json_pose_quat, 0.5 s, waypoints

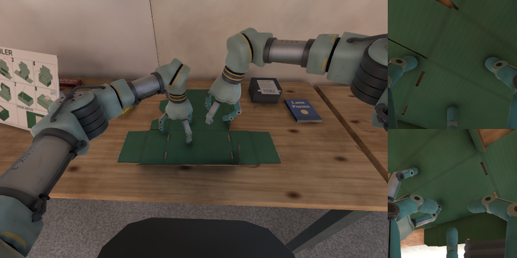R 578 -52 113, -1 24 -97, -87 -49 -11, 49, tips 0 -32 133, 29 16 134, -29 16 134. L 609 70 16, 0 0 -100, 87 -49 0, 113, tips 0 63 147, 58 -33 145, -55 -32 145. Base. Head 2 45. Camera 104 2 524, 71 2 -70, 3 -100 0
{"right": {"position": [0.578, -0.052, 0.113], "rotation": [0.103, -0.860, 0.495, 0.064], "gripper": 0.049, "thumb": [0.000, -0.032, 0.133], "index": [0.029, 0.016, 0.134], "middle": [-0.029, 0.016, 0.134]}, "left": {"position": [0.609, 0.070, 0.016], "rotation": [0.002, 0.862, 0.507, 0.000], "gripper": 0.113, "thumb": [0.000, 0.063, 0.147], "index": [0.058, -0.033, 0.145], "middle": [-0.055, -0.032, 0.145]}, "base": [0.000, 0.000, 0.000], "head": [0.033, 0.778]}

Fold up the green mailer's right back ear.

{"right": {"position": [0.526, -0.050, 0.109], "rotation": [0.056, -0.656, 0.752, 0.043], "gripper": 0.113, "thumb": [0.000, -0.065, 0.147], "index": [0.056, 0.033, 0.147], "middle": [-0.056, 0.032, 0.146]}, "left": {"position": [0.607, 0.072, -0.003], "rotation": [-0.001, 0.861, 0.508, -0.001], "gripper": 0.110, "index": [0.054, -0.031, 0.147], "middle": [-0.054, -0.031, 0.146]}, "base": [0.000, 0.000, 0.001], "head": [0.032, 0.777]}
